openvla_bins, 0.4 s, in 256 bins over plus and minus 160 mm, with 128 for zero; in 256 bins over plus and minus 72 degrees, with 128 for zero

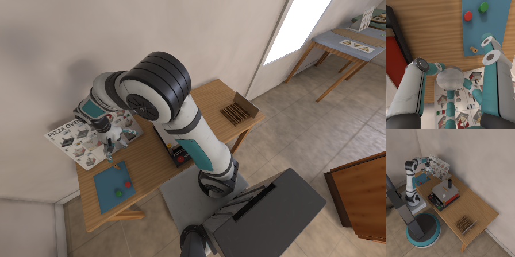R -390 81 688, -1 56 83, -88 -39 26, 51, tips 0 -32 146, 91 -29 145, 19 27 146, -20 28 146, -93 -30 144. Base. Camera 844, 0 -56 -83

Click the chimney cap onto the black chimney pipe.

179 57 126 128 128 128 58 128 128 128 128 128 128 128 128 128 128 128 128 130 129 129 128 128 128
